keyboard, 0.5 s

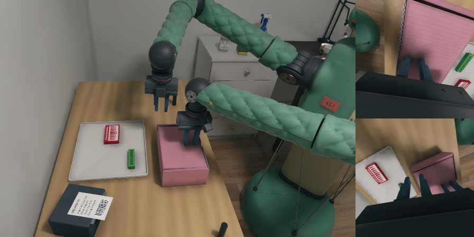R -20 539 750, 1 100 4, 100 -1 -4, 23. L 91 612 655, -3 100 -1, -99 -3 -15, 24. Base. Camera 702, 5 61 79, 100 -8 0

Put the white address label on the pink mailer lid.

R> d21 r4 w2 k2 q10 j2 L> a29 r32 s38 e2 j10 x1
